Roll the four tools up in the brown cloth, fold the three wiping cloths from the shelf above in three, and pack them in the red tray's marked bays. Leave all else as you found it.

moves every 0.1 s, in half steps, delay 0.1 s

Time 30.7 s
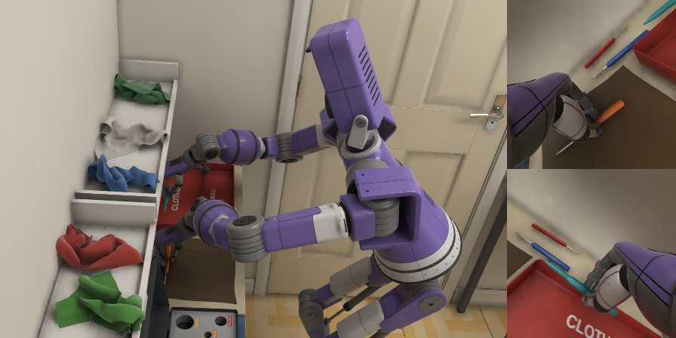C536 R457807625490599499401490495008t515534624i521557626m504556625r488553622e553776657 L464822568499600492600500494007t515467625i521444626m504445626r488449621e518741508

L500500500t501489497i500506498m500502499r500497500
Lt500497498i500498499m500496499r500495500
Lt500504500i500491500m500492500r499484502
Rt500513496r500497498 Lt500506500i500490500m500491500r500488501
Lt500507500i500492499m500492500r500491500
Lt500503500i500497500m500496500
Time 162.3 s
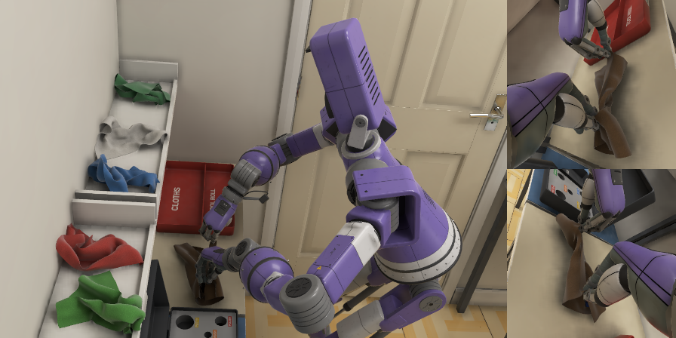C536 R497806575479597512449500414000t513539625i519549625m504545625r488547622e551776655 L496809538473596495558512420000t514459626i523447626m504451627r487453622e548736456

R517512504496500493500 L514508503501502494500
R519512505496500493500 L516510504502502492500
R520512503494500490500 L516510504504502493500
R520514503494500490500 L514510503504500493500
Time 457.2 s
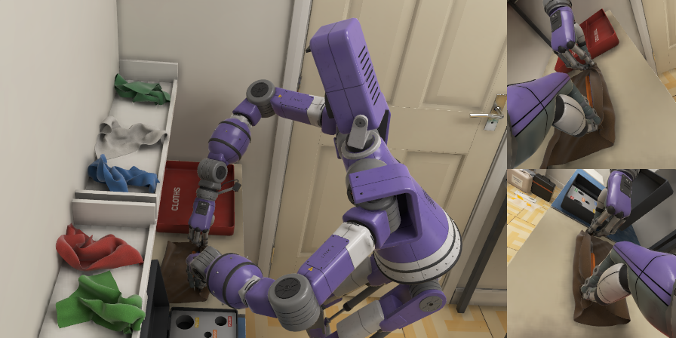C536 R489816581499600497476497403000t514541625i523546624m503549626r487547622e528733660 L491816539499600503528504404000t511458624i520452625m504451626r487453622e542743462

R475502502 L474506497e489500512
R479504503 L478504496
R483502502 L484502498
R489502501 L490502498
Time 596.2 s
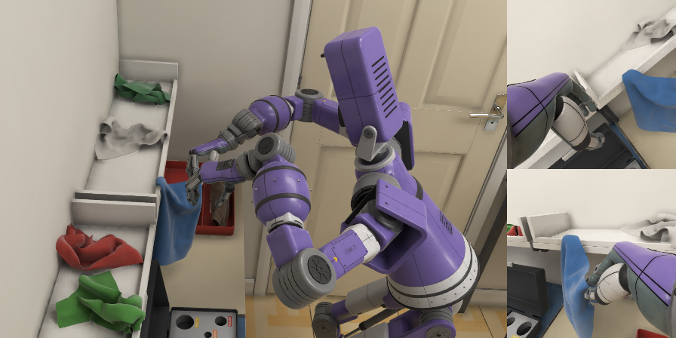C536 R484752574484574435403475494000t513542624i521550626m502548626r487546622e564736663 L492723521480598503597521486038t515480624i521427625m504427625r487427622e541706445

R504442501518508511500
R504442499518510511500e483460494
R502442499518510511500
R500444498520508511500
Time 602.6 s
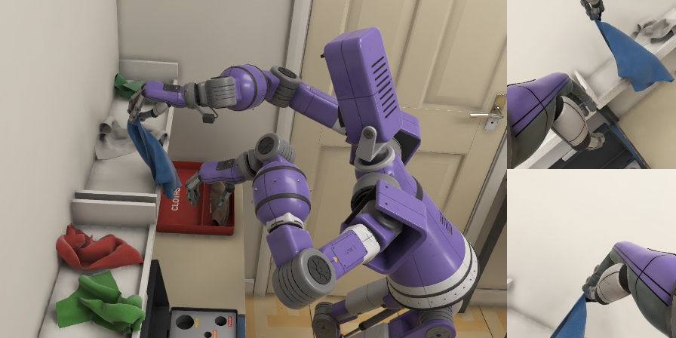C536 R443697560435576499424435499000t513544624i521549625m502549626r487546622e536699619 L492723521479598503597521486038t515480624i521427625m504427625r487427622e541706445

R461544531500500502500
R463546532500500502500
R465548532e497526512
R467550533500500502500e497524512
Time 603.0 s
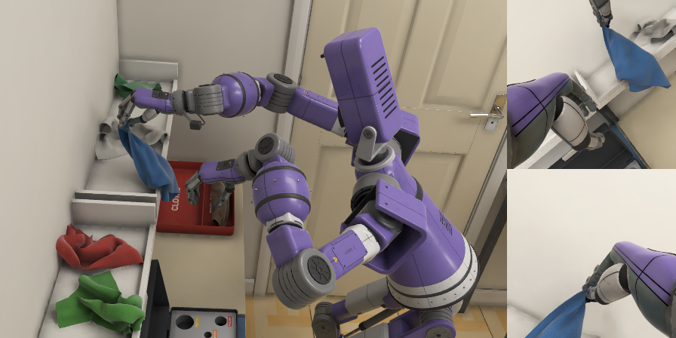C536 R435706566434575499425434499000t513544624i521549625m502549626r487547622e535705621 L492723521479598503597521486038t515480624i521427625m504427625r487427622e541706445

R471550532
R473550532
R473552532
R474550530
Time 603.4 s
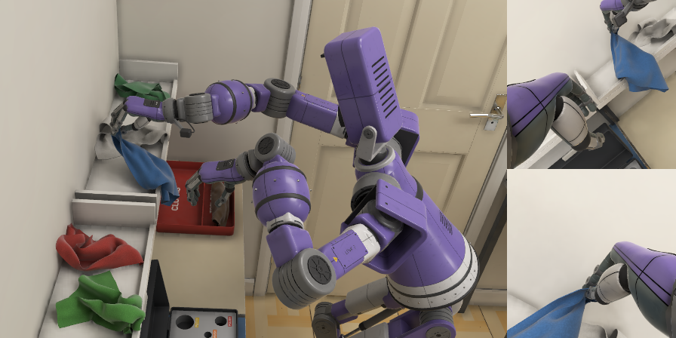C536 R429716573434575499425434499000t513544624i521549625m502549626r487547622e534711624 L492723521479598503597521486038t515480624i521427625m504427625r487427622e541706445

R477544527
R482538522
R487526517
R491520512
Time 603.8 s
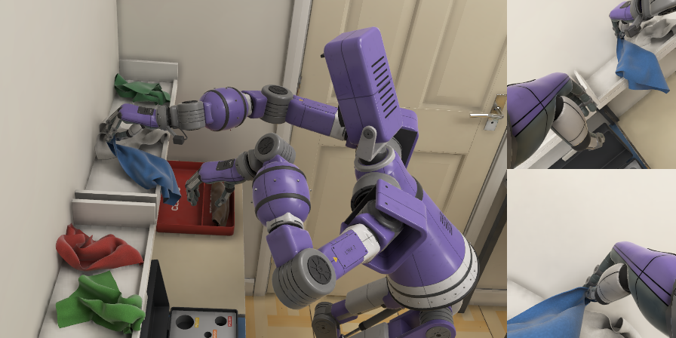C536 R425725578434575499425434499000t513544624i521549625m502549626r487546622e534717625 L492723521479598503597521486038t515480624i521427625m504427625r487427622e541706445

R494510507
hold
hold
hold
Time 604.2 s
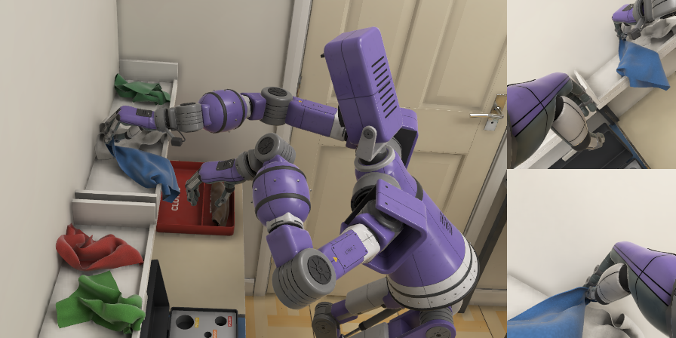C536 R424727579433575499425433499000t513544624i521549625m502549626r487546622e534718625 L492723521479598503597521486038t515480624i521427625m504427625r487427622e541706445

hold
hold
R500500502
R499500506
R495502511
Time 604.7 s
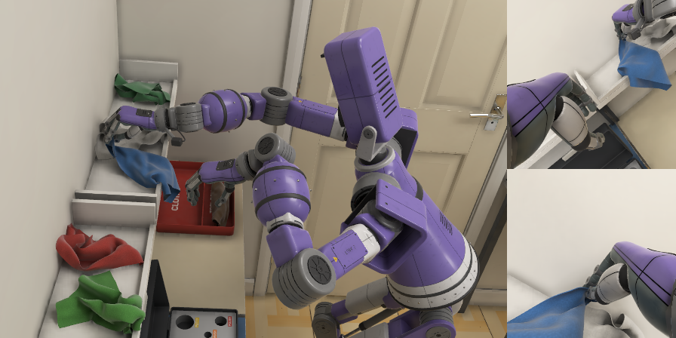C536 R424727579433575499425433499000t513544624i521549625m502549626r487546622e534718625 L492723521479598503597521486038t515480624i521427625m504427625r487427622e541706445

R495502513
R497502512
R498502510e504494507
R496502509
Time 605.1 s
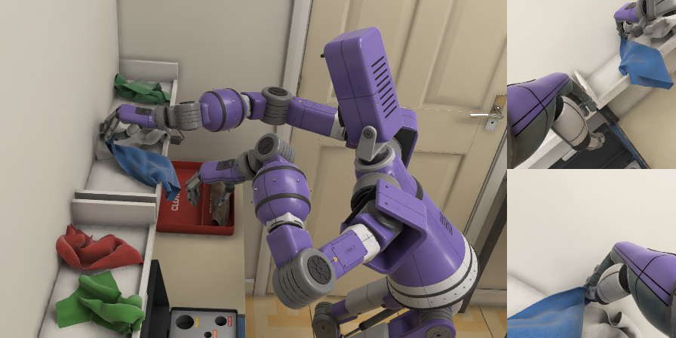C536 R423727582434575499425434499000t513544624i521549625m502549626r487546622e534719626 L492723521479598503597521486038t515480624i521427625m504427625r487427622e541706445

R495500511
R497502512
R497502512
R495502511
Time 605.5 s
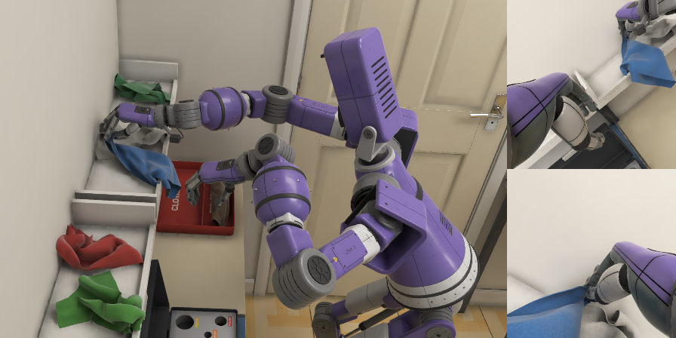C536 R422728584433575499425433499000t513544624i521549625m502549626r487546622e535718627 L492723521479598503597521486038t515480624i521427625m504427625r487427622e541706445

R495502511
R497502512
R497502512
R495502511
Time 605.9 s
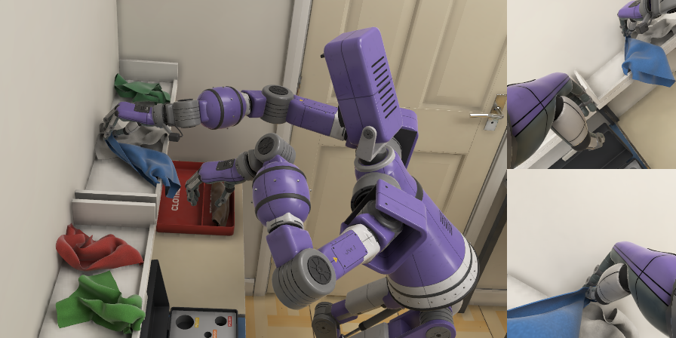C536 R422728586433575499425433499000t513544624i521549625m502549626r487546622e535718628 L492723521479598503597521486038t515480624i521427625m504427625r487427622e541706445

R495502511
R495502511
R497502514
R497502514500500502500
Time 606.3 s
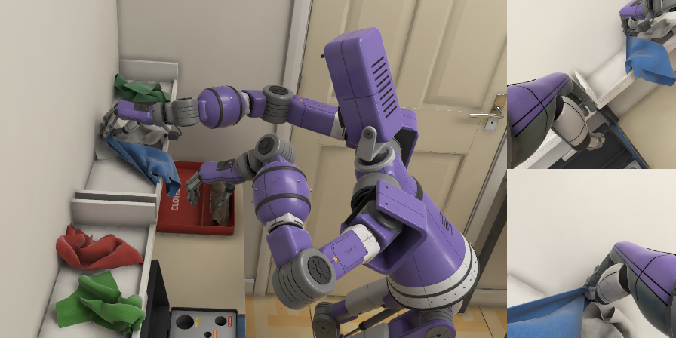C536 R421728588433575499425433499000t513543624i521549625m502549626r487546622e535718628 L492723520479598503597521486038t515480624i521427625m504427625r487427622e541706445

R495502513
R495500511
hold
hold
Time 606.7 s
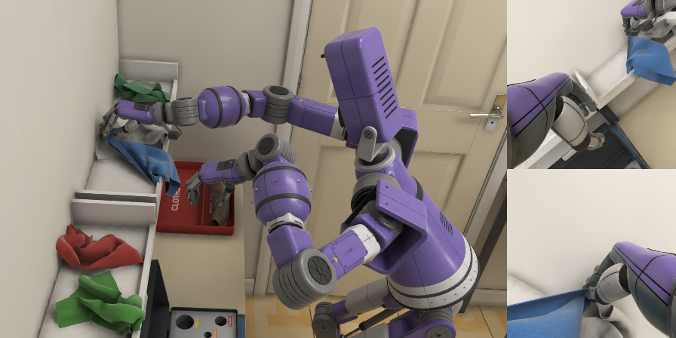C536 R421729589433574498426433499000t513543624i521549625m502549626r487546622e535719629 L492723520479598503597521486038t515480624i521427625m504427625r487427622e541706445

R496500507
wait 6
R496498507
R495498513
R496498517
R495498519
R495498519
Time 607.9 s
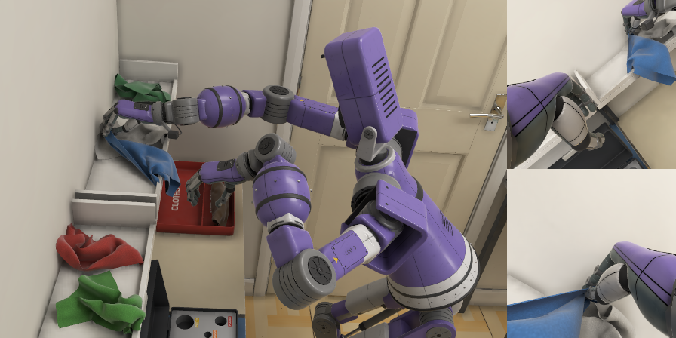C536 R420729590433574498426433498000t513544624i521549625m502549626r487546622e536719629 L492723520479598503597521486038t515480624i521427625m504427625r487427622e541706445

R492498523
R492496525
R492496525
R493496527
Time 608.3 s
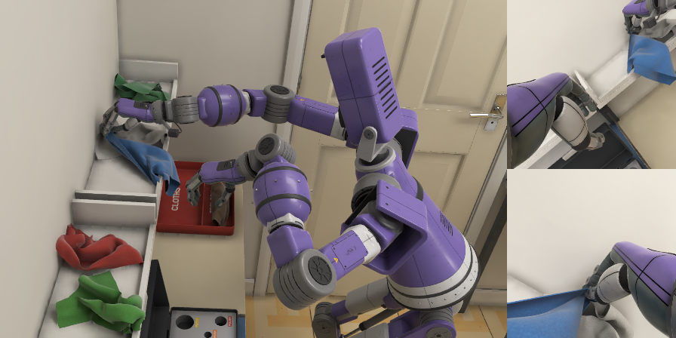C536 R420729592433574498426433498000t513543624i521549625m502548626r487546622e536719630 L492723520479598503597521486038t515480624i521427625m504427625r487427622e541706445

R493498529
R501504488500498500500
hold
R503502482500500500500
